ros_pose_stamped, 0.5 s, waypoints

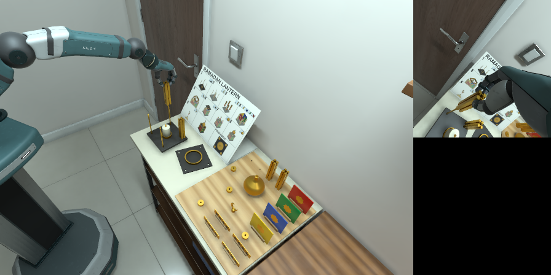R 428 635 277, -1 1 -100, 53 85 1, 17, tips 15 30 124, 24 62 125, 6 63 125. Base. Camera 953 -165 943, -25 63 -73, 92 40 3
pose: {position: {x: 0.4285, y: 0.6352, z: 0.2768}, orientation: {x: -0.277, y: -0.961, z: -0.005, w: 0.004}}
gripper: {position: 0.0171}
thumb: {thumb_x: 0.0153, thumb_y: 0.0302, thumb_z: 0.1239}
index: {index_x: 0.0242, index_y: 0.0617, index_z: 0.1254}
middle: {middle_x: 0.0060, middle_y: 0.0628, middle_z: 0.1250}
base: {forward: 0.0000, left: 0.0000, turn_left: 0.000}

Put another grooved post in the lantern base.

pose: {position: {x: 0.4292, y: 0.6357, z: 0.2632}, orientation: {x: -0.274, y: -0.962, z: -0.005, w: 0.004}}
gripper: {position: 0.0024}
thumb: {thumb_x: 0.0162, thumb_y: 0.0446, thumb_z: 0.1196}
index: {index_x: 0.0229, index_y: 0.0550, index_z: 0.1232}
middle: {middle_x: 0.0056, middle_y: 0.0553, middle_z: 0.1221}
base: {forward: -0.0007, left: 0.0000, turn_left: 0.001}
